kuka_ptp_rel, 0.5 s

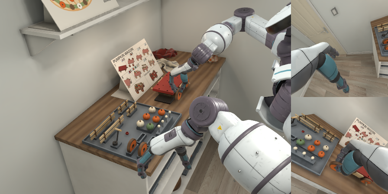R joints 124 51 -103 132 52 -76 87, 613 -107 154, 0 1 -100, 100 3 0, 9, tips 22 43 153, 33 72 155, 9 72 154. L joints 127 118 -83 144 70 -85 58, 378 538 268, 1 0 -100, -83 -56 -1, 119, tips 21 14 152, 30 -130 154, 6 -130 154. Torso joints 459. Base. Camera 120 1052 897, 44 -72 -53, -87 -49 -6

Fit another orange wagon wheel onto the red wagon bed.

R: PTP_REL {A1 -1.32, A2 11.62, A3 -3.28, A4 0.37, A5 -3.20, A6 7.35, A7 -8.14}
R: GRIP(0.0)
L: PTP_REL {A1 -0.02, A2 0.00, A3 -0.07, A4 -0.08, A5 -0.03, A6 0.08, A7 -0.05}
